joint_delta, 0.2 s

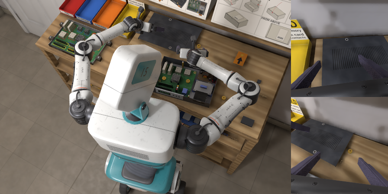R joints 84 36 -96 99 -136 55 71, 638 -101 93, 68 19 -71, 17 -98 -10, 128. L joints 89 25 -106 57 -92 36 29, 755 155 78, 60 -24 -76, -20 -97 15, 128. Torso joints 378. Base. Camera -311 -257 1448, 40 21 -89, 28 -95 -10

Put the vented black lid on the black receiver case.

R494402507387495540559501 L488490503476494475495499 B500500500
